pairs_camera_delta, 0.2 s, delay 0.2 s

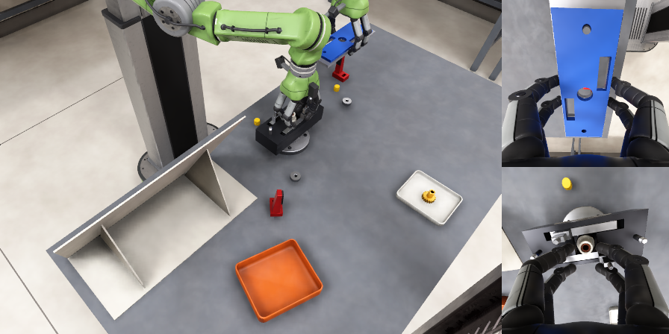R 117 -132 1008, -1 61 80, 80 -48 37, 31, tips 18 -24 147, 18 24 146, -18 24 146, -18 -23 146. L 255 -352 1082, -1 60 80, -71 -56 42, 69, tips 18 42 146, 18 -43 146, -18 -43 146, -18 42 146. Base. Camera 828, 1 -60 -80

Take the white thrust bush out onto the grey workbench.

R: position x=+0 y=+2 z=+4 rotation rx=+0.0 ry=+0.1 rz=-0.2 thumb thumb_x=+0 thumb_y=+0 thumb_z=+0 middle middle_x=+0 middle_y=+0 middle_z=+0 ring ring_x=+0 ring_y=+0 ring_z=+0 | L: position x=+0 y=-1 z=-1 grip=-15 thumb thumb_x=+0 thumb_y=-39 thumb_z=-12 index index_x=+0 index_y=+56 index_z=-22 middle middle_x=+0 middle_y=+56 middle_z=-22 ring ring_x=+0 ring_y=-55 ring_z=-22 | base forward=+0 left=+0 turn_left=+0.0
